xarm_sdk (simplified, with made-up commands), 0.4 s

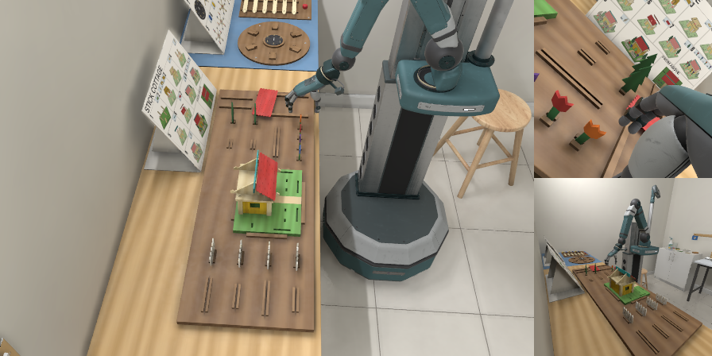R 78 -421 83, 0 0 -100, 1 -100 0, 76, tips 15 1 124, 21 92 126, 4 92 125. Base. Camera 1398 -474 1258, -65 -4 -76, -6 100 1
arm.set_servo_cartesian([78.5, -420.7, 83.2, 179.7, 0.0, 0.4])
arm.set_gripper_position(672)
arm.move_thumb(15.2, 1.0, 124.4)
arm.move_index(21.4, 91.7, 125.7)
arm.move_middle(3.8, 92.3, 125.0)
base.move(0.0, 0.0, 0.0)

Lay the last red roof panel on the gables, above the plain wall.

arm.set_servo_cartesian([35.1, -508.3, 81.9, 179.5, 0.3, -4.1])
arm.set_gripper_position(670)
arm.move_thumb(15.3, 1.1, 124.4)
arm.move_index(21.4, 91.8, 125.7)
